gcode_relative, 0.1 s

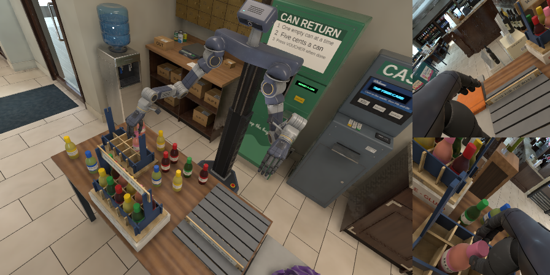R 628 -273 192, 3 -1 -100, 100 0 3, 19, tips 15 28 124, 24 61 125, 6 62 126, -10 43 56, -22 41 51. L 424 410 347, 24 1 -97, -97 -4 -24, 96, tips 15 12 123, 21 -106 124, 4 -106 125, -13 -107 122, -28 -104 102. Base. Camera 1110 487 1013, -63 -38 -67, -63 76 15

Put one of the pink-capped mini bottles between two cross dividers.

T1 G91 G1 X0.0 Y-0.2 Z-13.5 A0.0 B0.0 C0.0 S4.2
